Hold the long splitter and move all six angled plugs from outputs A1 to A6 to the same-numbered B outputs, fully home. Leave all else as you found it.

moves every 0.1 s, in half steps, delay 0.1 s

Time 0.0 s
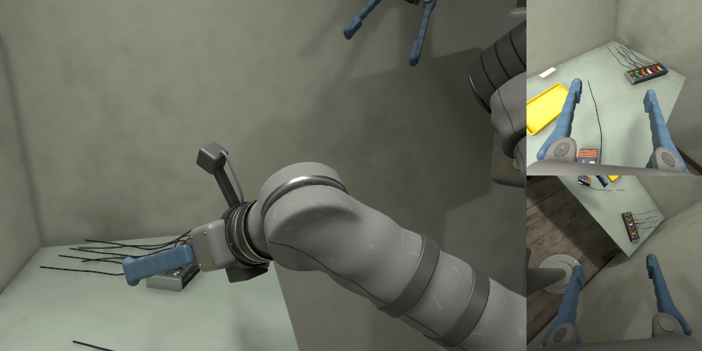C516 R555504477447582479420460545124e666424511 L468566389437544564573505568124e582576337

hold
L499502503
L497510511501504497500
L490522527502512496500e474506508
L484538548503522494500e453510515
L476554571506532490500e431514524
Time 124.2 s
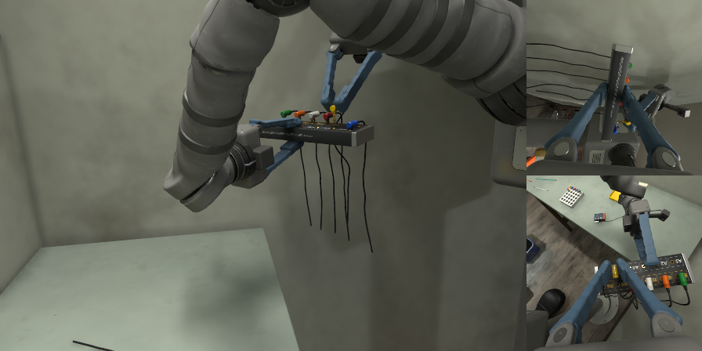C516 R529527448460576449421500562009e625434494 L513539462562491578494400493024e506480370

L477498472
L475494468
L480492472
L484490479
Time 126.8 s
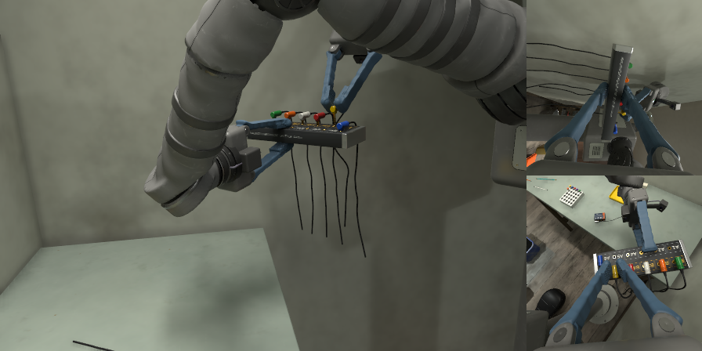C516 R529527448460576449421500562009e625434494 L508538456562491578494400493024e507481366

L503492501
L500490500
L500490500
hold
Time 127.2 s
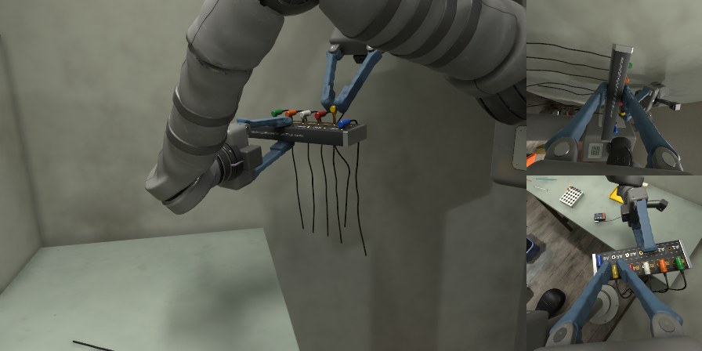C516 R529527448460576449421500562009e625434494 L509538456562491578494400494024e507480366

L500494500501500497500
hold
hold
hold
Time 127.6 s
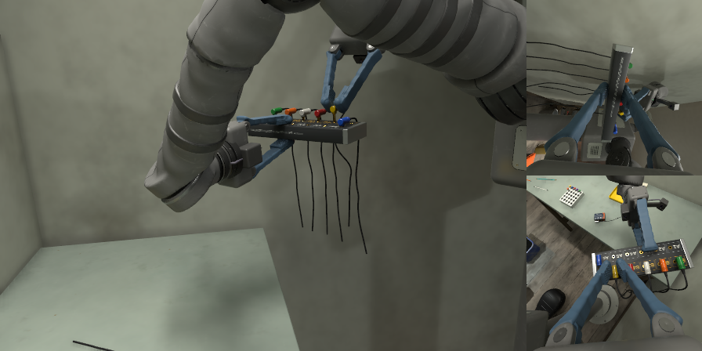C516 R529527448460576449421500562009e625434494 L509537456562491578494400493024e508480366

L502496499
L502492499501500497500
L503490501500500496500
L501488502
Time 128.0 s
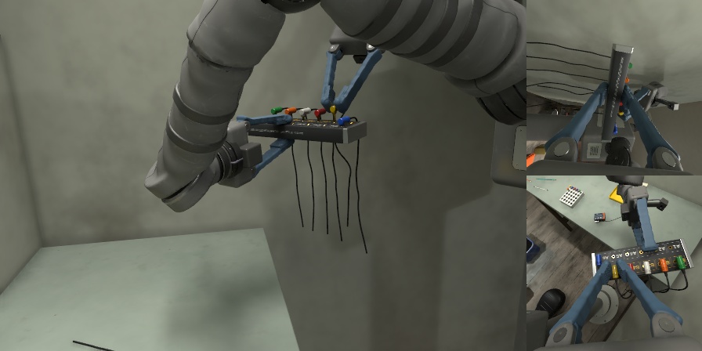C516 R529527448460576449421500562009e625434494 L509537455562491578493400493024e508480366

L501488502
L500488500499500494500
L502488499
L502488499
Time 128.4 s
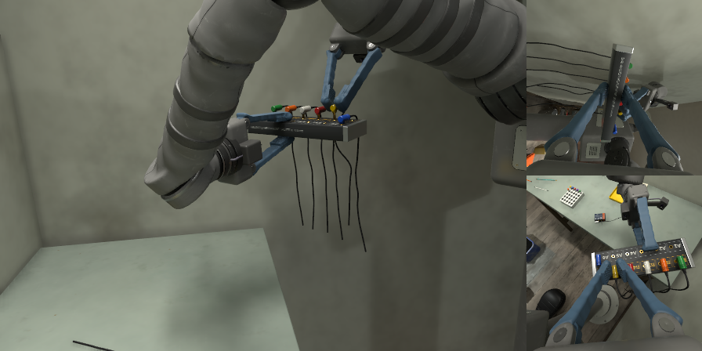C516 R529526448460576449421500562009e625433494 L509535456562491578493400494024e508479366

L503488501
hold
hold
hold
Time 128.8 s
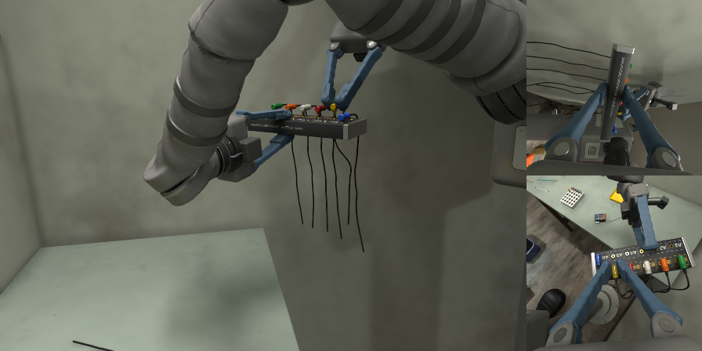C516 R529526448460576449421500562009e626433494 L508534455562491578493400494024e509478366

hold
L501496502501500490500e498504504
L501498502500500488500e495508503
L501500502501500486500
hold
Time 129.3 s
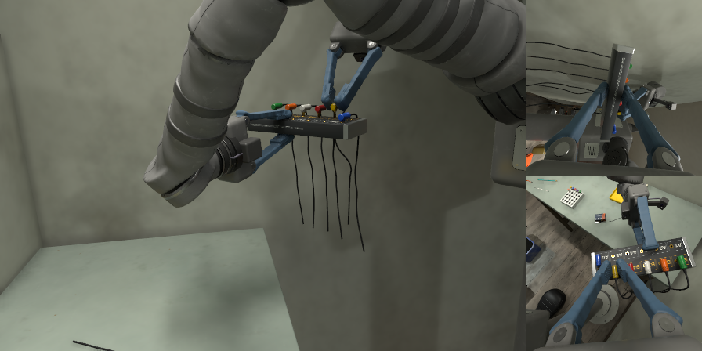C516 R529526448460576449421500562009e626433494 L508535455562490578492401494024e508478366

L501498502500500488500
hold
hold
hold
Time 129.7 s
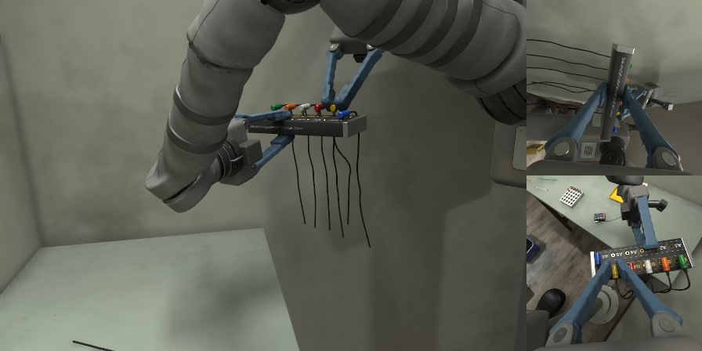C516 R529527448460576449421500562009e625433494 L508535456561487578488401493024e508480366

hold
hold
hold
L502500499
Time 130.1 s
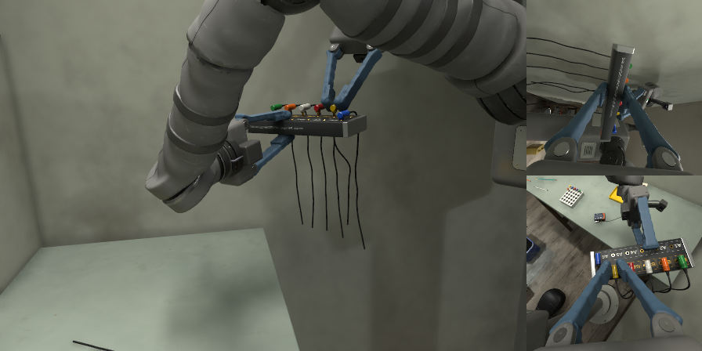C516 R529527448460576449421500562009e625433494 L508535456561487578488401493024e508480366

L502502499
L502504499
R500502500500500500510
R500500500500500500509 L501500502
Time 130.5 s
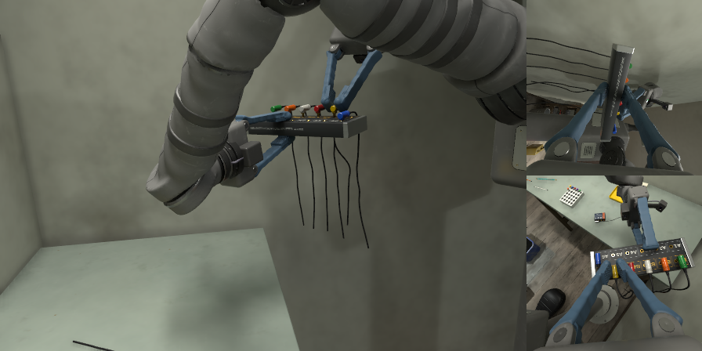C516 R529527448460577449421500562009e625434494 L509535455561487578487401493024e507480366

R500500500
hold
hold
hold
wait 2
